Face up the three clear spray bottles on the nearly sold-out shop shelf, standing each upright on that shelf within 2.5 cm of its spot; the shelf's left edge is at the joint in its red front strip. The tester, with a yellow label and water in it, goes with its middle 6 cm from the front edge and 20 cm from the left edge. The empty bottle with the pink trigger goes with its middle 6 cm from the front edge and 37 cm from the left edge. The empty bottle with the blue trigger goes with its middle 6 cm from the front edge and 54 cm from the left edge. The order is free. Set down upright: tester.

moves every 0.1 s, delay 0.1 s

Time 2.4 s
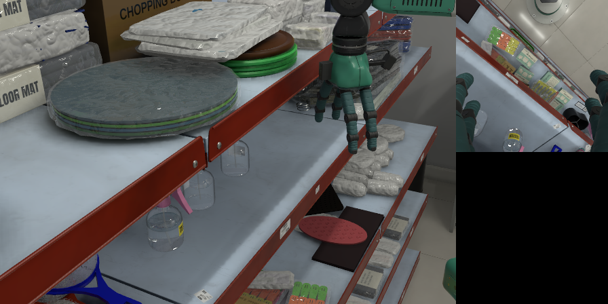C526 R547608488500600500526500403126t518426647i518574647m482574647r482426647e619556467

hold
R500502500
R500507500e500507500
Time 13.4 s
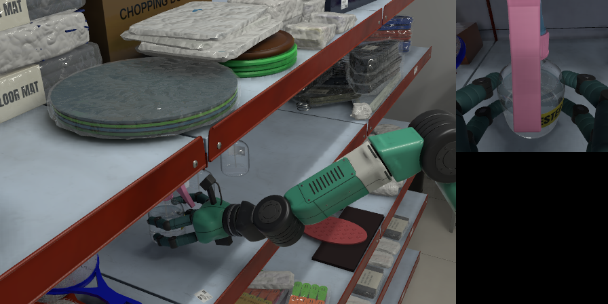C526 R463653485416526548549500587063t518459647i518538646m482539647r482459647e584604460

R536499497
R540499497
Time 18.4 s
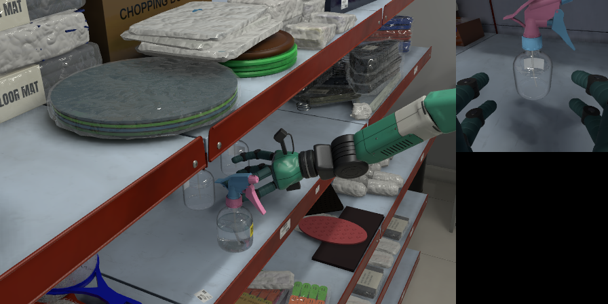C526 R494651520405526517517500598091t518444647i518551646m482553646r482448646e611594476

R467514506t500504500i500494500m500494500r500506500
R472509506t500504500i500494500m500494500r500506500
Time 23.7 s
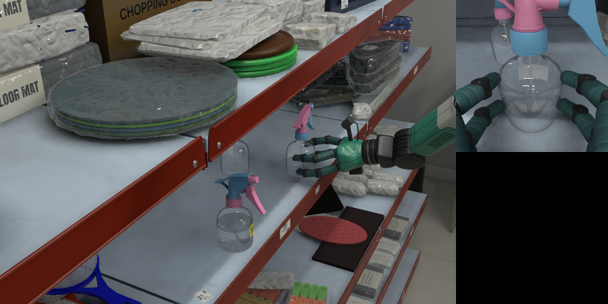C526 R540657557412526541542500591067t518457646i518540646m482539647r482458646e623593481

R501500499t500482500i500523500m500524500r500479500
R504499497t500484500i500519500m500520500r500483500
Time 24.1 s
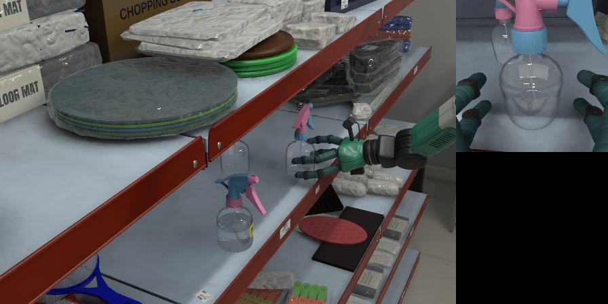C526 R541657556412526541542500591105t518439647i518561647m482561647r482440646e624592480

R511494488500503500500
R509494485500506500500
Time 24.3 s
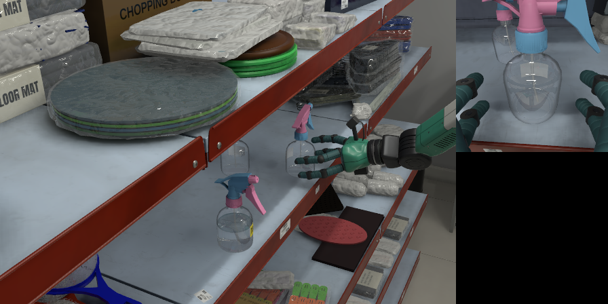C526 R544656553413526543544500590109t518437647i518562647m482562646r482438646e626592475

R505493482500509500500
R500492480501511500500t500501500
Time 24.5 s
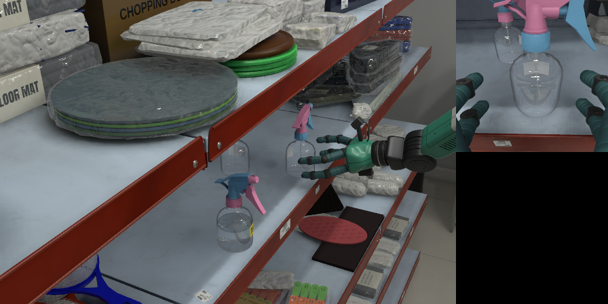C526 R545654550416525548550500587109t518437647i518562647m482562646r482438646e629591470

R496491479500512500500
R494493482500510500500
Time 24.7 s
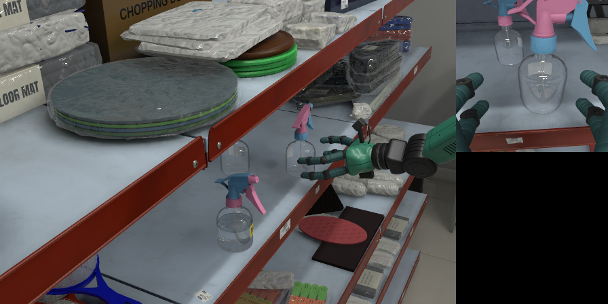C526 R545653547420525554556500583109t518438647i518562647m482562646r482438646e631591467

R492494485500509500500
R491493487500509500500
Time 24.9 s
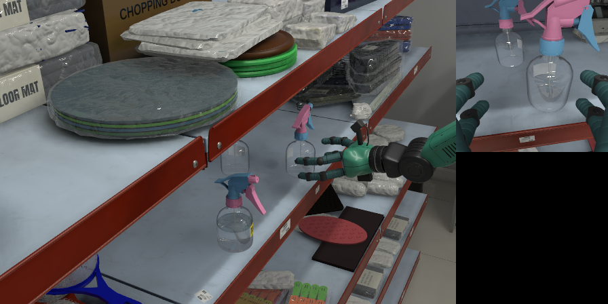C526 R544651543424525559561500579108t518438647i518562647m482562646r482438646e633591463

R488493486499508500500
R485494487499508500500
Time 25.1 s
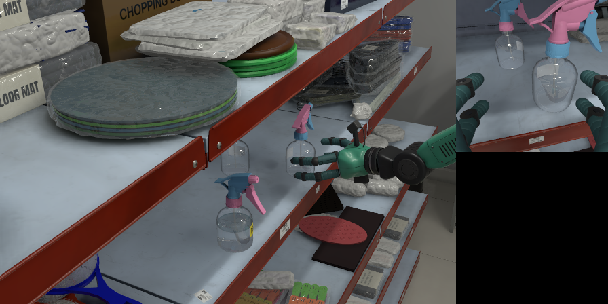C526 R541650540428525564566500575108t518438647i518562647m482562646r482438646e635591462

R483496489500508500500
R482497489500508499500
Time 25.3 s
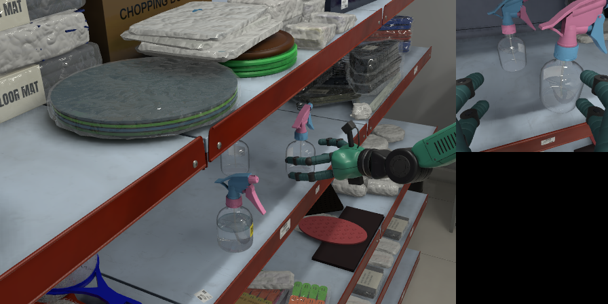C526 R538649538431526568570500571108t518438647i518562647m482562646r482438646e635591462

R476496490499509499500
R462494492500512500500
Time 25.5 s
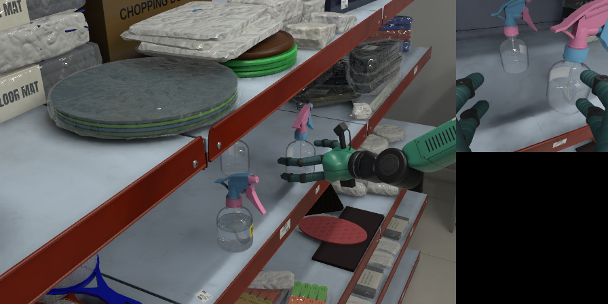C526 R534648535436526572574500567108t518438647i518562647m482562646r482438646e633591463

R452495496500513500500
R453497500500511500500
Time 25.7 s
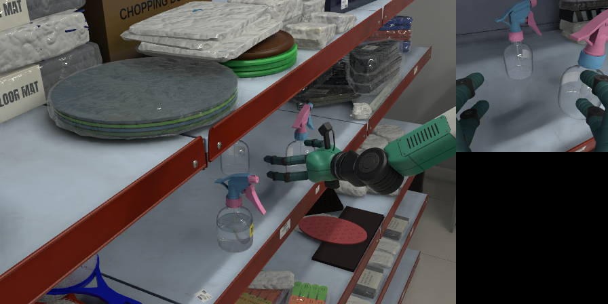C526 R525646534443526578580500560108t518438647i518562647m482562646r482438646e626591466

R464497502500508500500
R475498503500505501500
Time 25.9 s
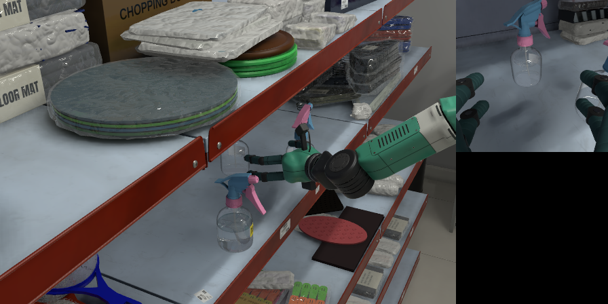C526 R514646534450526582585500552108t518438647i518562647m482562646r482438646e611593468

R485498502500503501500
R493499501
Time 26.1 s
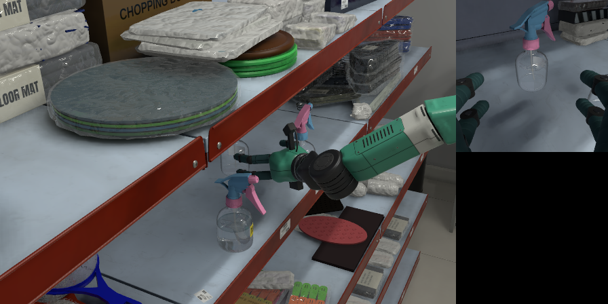C526 R511645534451526583586500550108t518438647i518562647m482562646r482438646e608594468

hold
hold
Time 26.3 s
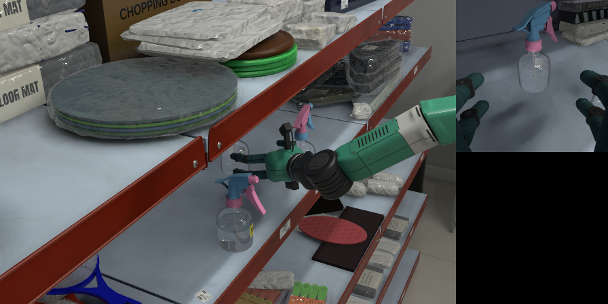C526 R510645534452526584587500550108t518438647i518562647m482562646r482438647e606594469

R499502504t500504500i500495500m500494500r500505500
R496505509t500505500
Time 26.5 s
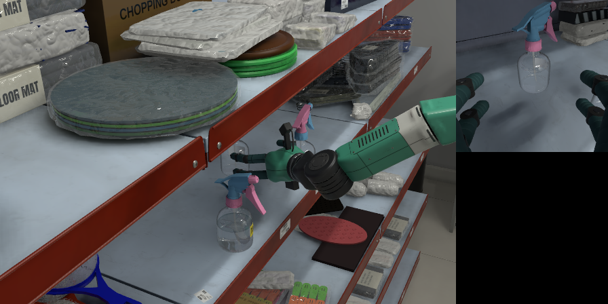C526 R510645535452526584587500550108t518438647i518562647m482562646r482438647e606594469

R492508515i500495500m500494500r500505500
R488512521t500502500i500495500m500494500r500505500
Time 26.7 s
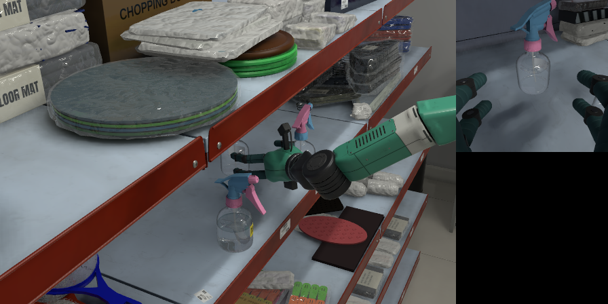C526 R509646537452526584587500550100t518442647i518558647m482557646r482442646e605595469

R485515528t500502500i500495500m500494500r500505500
R483517532500501500500t500502500i500495500m500494500r500505500
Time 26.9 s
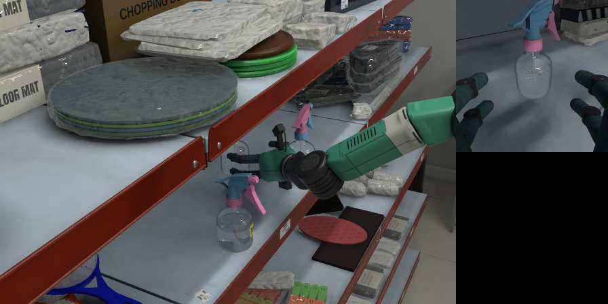C526 R505650544452526584587500550095t518444647i518555647m482553646r482446646e599597473

R484516531t500503500i500495500m500494500r500506500
R486514528t500504500i500495500m500494500r500506500
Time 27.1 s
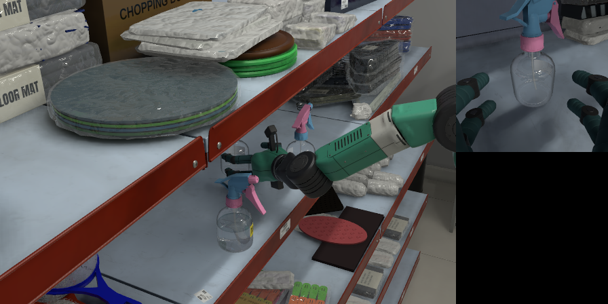C526 R502654551453526584587500549091t518445647i518552647m482549646r482449646e594600477

R488510524t500504500i500495500m500494500r500506500
R490507520t500504500i500495500m500494500r500506500
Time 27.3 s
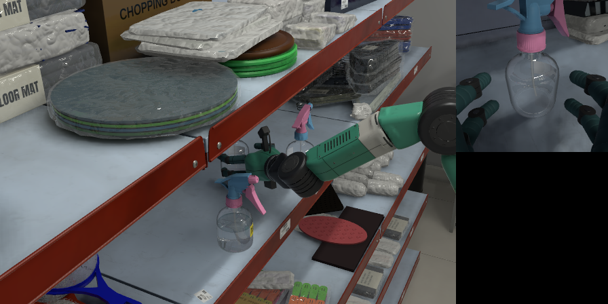C526 R500656555453526584587500549086t518447647i518550647m482546646r482451646e592601478

R492505515t500504500i500495500m500494500r500505500
R494502510t500504500i500495500m500495500r500505500
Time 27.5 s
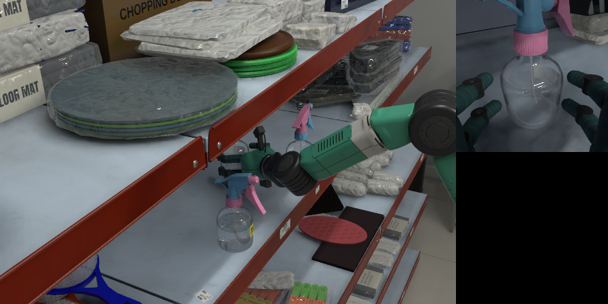C526 R497657559453526584587500549081t518450647i518547647m482543646r482455646e589603481

R497501505t500504500i500495500m500495500r500505500
Rt500504500i500495500m500495500r500505500
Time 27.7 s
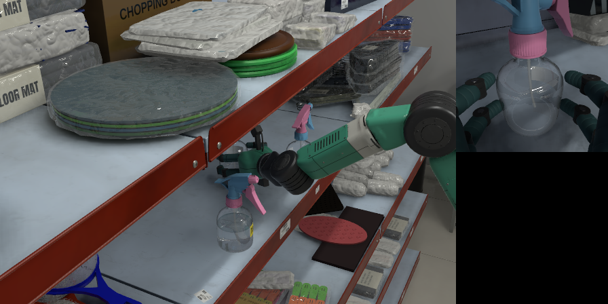C526 R496657561453526584587500549074t518453647i518543647m482540646r482458646e587604482

Rt500504500i500495500m500500501r500501500
Rt500505500i500495500
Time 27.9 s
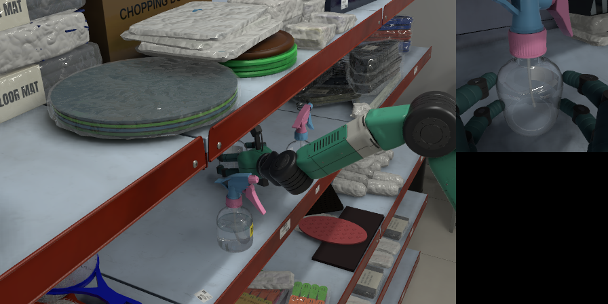C526 R496657561453526584587500549070t518455647i518541647m482539646r482458646e587604483

R500500500t500505500i500495500
Rt500501500i500499500
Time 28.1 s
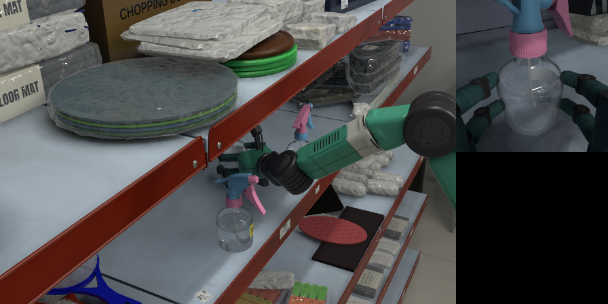C526 R496657561453526584587500549065t518457647i518539647m482541647r482458646e587604482

Rt500503500i500494500m500493499r500506500
Rt500507499i500489498m500488498r500512499
R500498500t500511499i500484497m500484497r500516498
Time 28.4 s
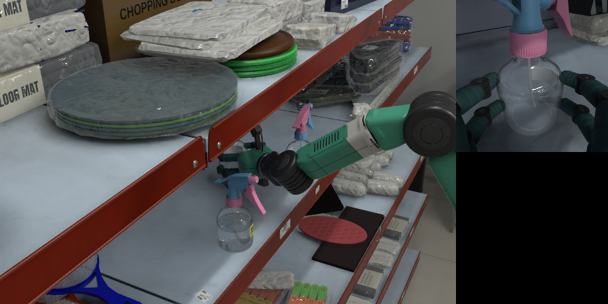C526 R496657561453526584587500549065t518457647i518538647m482539647r482459646e587604482

R500495500
R500492500i500486498m500486498r500516498
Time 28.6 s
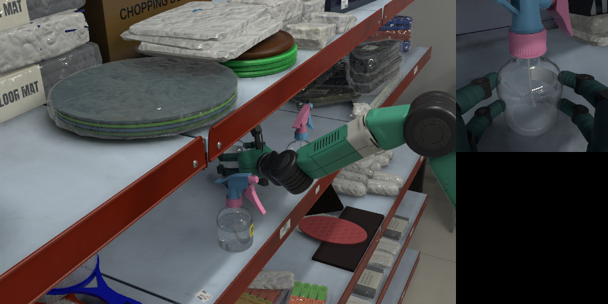C526 R496657561453526584587500549063t518458647i518537646m482538646r482459646e587604482

R500490500
R500491500
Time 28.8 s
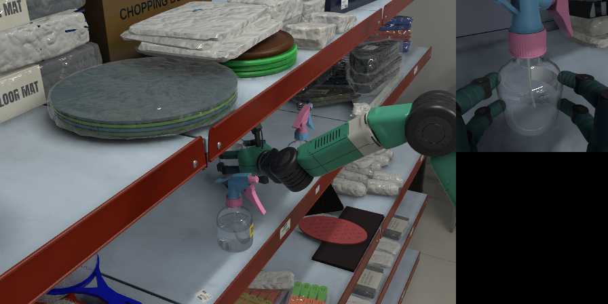C526 R496654561453526584587500549063t518458647i518537646m482538646r482459646e588604482

R500494500
R500497500
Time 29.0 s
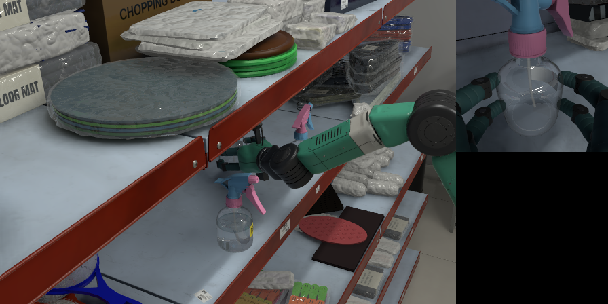C526 R496653561453526584587500549063t518458647i518537646m482538646r482459646e588603482

hold
hold
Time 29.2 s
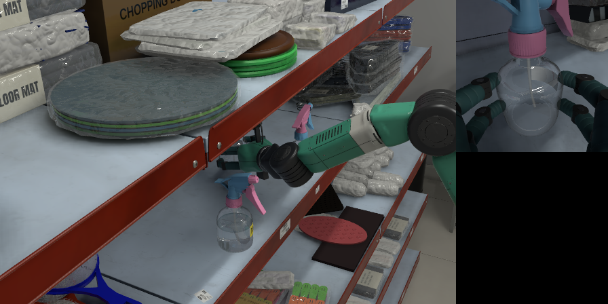C526 R496653561453526584587500549063t518458647i518537646m482538646r482459646e589603482

R503500496500499500500
R506500490500498500500
R510499481500497500500
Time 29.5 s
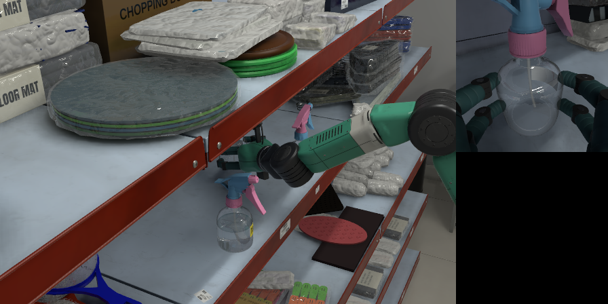C526 R497653560452526584587500549063t518458647i518537646m482538646r482459646e589603482

R513500474500495500500
R517500467500494500500
